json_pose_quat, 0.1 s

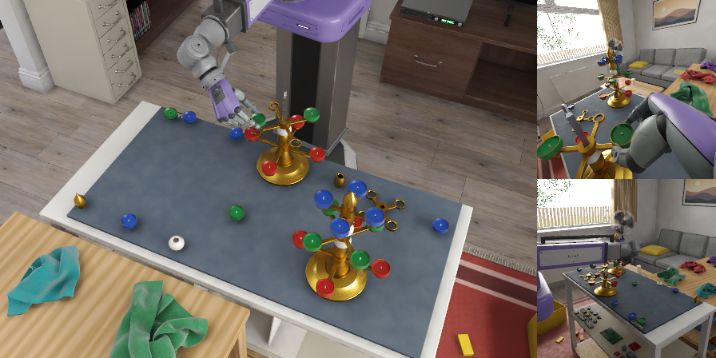R 583 209 220, -40 58 -71, 82 57 0, 17, tips 15 19 122, 15 70 123, 7 32 71, -8 29 65, -17 31 56. Base. Camera 1427 774 1163, -56 -35 -76, -53 85 0
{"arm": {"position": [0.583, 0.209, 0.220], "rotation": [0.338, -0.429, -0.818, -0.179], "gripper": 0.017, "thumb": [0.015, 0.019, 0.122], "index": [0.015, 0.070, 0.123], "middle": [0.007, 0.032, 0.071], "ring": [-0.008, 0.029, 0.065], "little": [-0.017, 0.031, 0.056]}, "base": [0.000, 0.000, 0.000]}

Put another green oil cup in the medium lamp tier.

{"arm": {"position": [0.586, 0.210, 0.215], "rotation": [0.339, -0.430, -0.818, -0.177], "gripper": 0.002, "thumb": [0.017, 0.034, 0.118], "index": [0.016, 0.057, 0.121], "ring": [-0.008, 0.029, 0.064], "little": [-0.017, 0.031, 0.057]}}
